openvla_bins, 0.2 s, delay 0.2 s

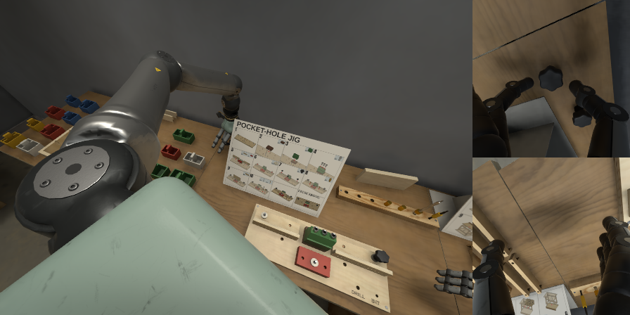R 632 381 474, 0 60 80, -75 -53 40, 126, tips 0 -75 145, 23 74 147, 0 74 147, -23 74 147. L -20 -90 923, 1 60 80, 74 -54 40, 48, tips 0 34 144, 23 -102 129, 0 -32 147, -23 -102 129. Base. Head 42 53. Camera 731, 0 -61 -80

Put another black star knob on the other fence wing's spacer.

128 128 128 128 128 128 255 128 128 128 128 128 128 128 128 128 128 128 128 128 128 129 128 128 128 99 128 128 128 128 128 128 128 128 128 128 128 128 128 128 128 128 128
